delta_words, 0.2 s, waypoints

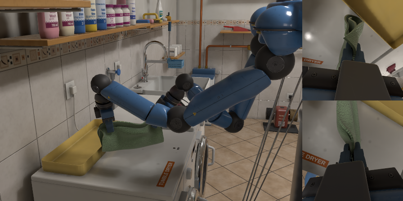R 4 473 1236, -57 82 5, -30 -27 91, 12. L -179 472 1186, 6 93 35, -26 -33 91, 8. Base. Camera 1471, 0 29 96, 100 2 0

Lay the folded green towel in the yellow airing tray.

R left 31 up 11 away 16 tipaway 3 ccw 6 tipleft 1 close 5 L left 21 up 11 near 9 tipaway 3 ccw 8 tipleft 1 close 3 B500500500
